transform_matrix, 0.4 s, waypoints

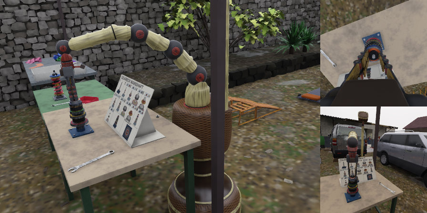R 758 -200 229, -1 0 -100, -26 -96 0, 34. Base. Camera 985 1333 670, -42 -84 -35, -88 48 -7
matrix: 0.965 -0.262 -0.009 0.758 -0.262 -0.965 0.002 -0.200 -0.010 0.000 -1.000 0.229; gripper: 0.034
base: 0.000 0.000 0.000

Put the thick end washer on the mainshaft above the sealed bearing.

matrix: 0.965 -0.262 -0.010 0.759 -0.262 -0.965 0.003 -0.200 -0.011 0.000 -1.000 0.227; gripper: 0.048
